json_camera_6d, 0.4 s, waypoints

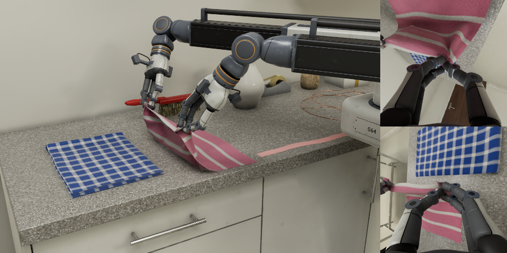R -117 -66 1241, -17 94 -28, -50 16 85, 0, tips 0 -7 146, 12 4 148, -12 1 145. L -9 -2 1040, -56 69 46, 30 68 -67, 0, tips 0 8 146, 12 -5 147, -12 -5 147. Camera 1390, -3 -94 -35
{"right": {"position": [-0.117, -0.066, 1.241], "rotation": [-0.846, -0.290, -0.447, -0.504, 0.161, 0.849], "gripper": 0.000, "thumb": [0.000, -0.007, 0.146], "index": [0.012, 0.004, 0.148], "middle": [-0.012, 0.001, 0.145]}, "left": {"position": [-0.009, -0.002, 1.040], "rotation": [0.771, 0.238, 0.591, 0.299, 0.683, -0.666], "gripper": 0.000, "thumb": [0.000, 0.008, 0.146], "index": [0.012, -0.005, 0.147], "middle": [-0.012, -0.005, 0.147]}}

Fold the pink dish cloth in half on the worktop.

{"right": {"position": [-0.119, -0.060, 1.242], "rotation": [-0.856, -0.285, -0.432, -0.488, 0.165, 0.857], "gripper": 0.000, "thumb": [0.000, 0.000, 0.142], "index": [0.012, -0.004, 0.144], "middle": [-0.012, -0.001, 0.144]}, "left": {"position": [-0.011, 0.004, 1.041], "rotation": [0.764, 0.221, 0.606, 0.316, 0.691, -0.650], "gripper": 0.000, "thumb": [0.000, -0.001, 0.142], "index": [0.012, 0.002, 0.144], "middle": [-0.012, 0.002, 0.144]}}
